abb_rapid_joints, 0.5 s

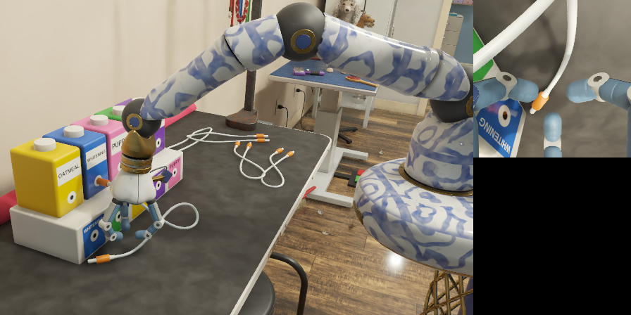R joints -5 67 -11 64 22 45 -125, 684 11 48, 12 8 -99, -36 93 3, 30, tips 0 -23 133, 20 12 132, -20 12 133. Torso joints 584. Base. Camera 526 802 582, -6 -91 -40, -100 4 7
MoveAbsJ [-4.9,66.7,-11.4,64.0,21.7,44.5,-124.6], vmax, fine, tool0;
g_MoveTo 30.1;
Set_thumb [0.0,-22.8,132.8];
Set_index [19.7,11.6,132.4];
Set_middle [-20.2,12.1,133.0];
Set_torso [584.2];
Set_base [0.0,0.0,0.0];

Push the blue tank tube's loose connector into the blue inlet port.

MoveAbsJ [-5.9,75.4,-11.5,52.8,21.2,47.3,-120.5], vmax, fine, tool0;
g_MoveTo 30.4;
Set_thumb [0.0,-22.6,132.8];
Set_index [19.1,11.1,132.4];
Set_middle [-20.6,11.3,132.9];
